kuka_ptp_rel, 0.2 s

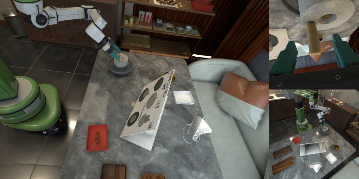R joints -32 80 81 126 -44 -86 -64, 783 -228 168, 67 -28 -69, 41 91 3, 68. Torso joints 299. Base. Camera 506 -1004 805, 33 54 -78, 92 -37 13

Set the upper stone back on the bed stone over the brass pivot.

PTP_REL {A1 -0.63, A2 2.76, A3 -4.07, A4 4.04, A5 -4.71, A6 -3.70, A7 -1.99}
GRIP(94.0)
